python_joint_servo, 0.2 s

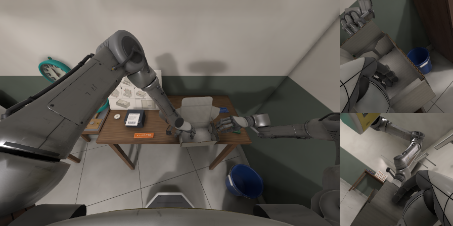R joints 55 66 -113 71 18 81 30, 509 -316 884, -5 72 -70, -5 69 72, 45, tips 14 20 134, 24 81 135, 7 83 135, -11 82 131. L joints 104 9 -132 99 145 10 -39, 502 -92 820, 1 3 -100, -2 100 3, 88, tips 10 2 134, 25 -104 136, 6 -102 135, -11 -104 132. Torso joints 782. Base. Head 0 49. Camera 132 -2 1478, 66 0 -75, 0 -100 0
right.servo_j([0.961, 1.148, -1.978, 1.245, 0.315, 1.414, 0.525])
right.gripper.move(0.045)
right.move_thumb(0.014, 0.020, 0.134)
right.move_index(0.024, 0.081, 0.135)
right.move_middle(0.007, 0.083, 0.135)
right.move_ring(-0.011, 0.082, 0.131)
left.servo_j([1.819, 0.159, -2.311, 1.731, 2.531, 0.173, -0.674])
left.gripper.move(0.088)
left.move_thumb(0.010, 0.002, 0.134)
left.move_index(0.025, -0.104, 0.136)
left.move_middle(0.006, -0.102, 0.135)
left.move_ring(-0.011, -0.104, 0.132)
torso.move(0.782)
base.move(0.000, 0.000, 0.000)
head.move(0.000, 0.850)

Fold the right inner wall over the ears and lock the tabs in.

right.servo_j([0.976, 1.143, -1.989, 1.284, 0.328, 1.374, 0.515])
right.move_index(0.025, 0.081, 0.135)
right.move_middle(0.007, 0.081, 0.135)
left.servo_j([1.817, 0.132, -2.322, 1.704, 2.539, 0.142, -0.660])
left.gripper.move(0.094)
left.move_thumb(0.010, 0.001, 0.134)
left.move_index(0.025, -0.104, 0.135)
left.move_middle(0.006, -0.113, 0.136)
